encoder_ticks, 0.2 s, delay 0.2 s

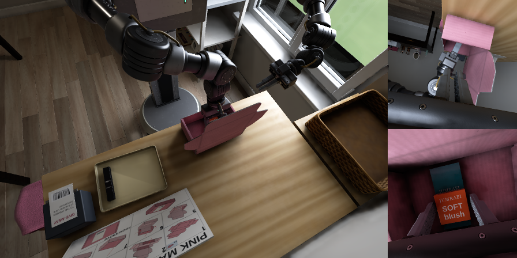R joints 91 -11 -116 82 -65 -9 3, 519 53 37, 24 1 -97, 2 -100 0, 65. L joints 71 64 -87 98 -33 45 48, 495 256 165, 0 -92 -38, 100 1 -1, 10. Torso joints 734. Base. Camera 796 -209 720, -38 22 -90, 42 91 4
3088,1919,727,2977,1313,1948,2080,65,2850,2779,1061,3162,1673,2555,2598,10,734,0,0,2048

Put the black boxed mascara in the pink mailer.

3140,1942,765,3020,1279,1977,2095,62,2850,2779,1061,3163,1673,2554,2599,10,734,0,0,2048
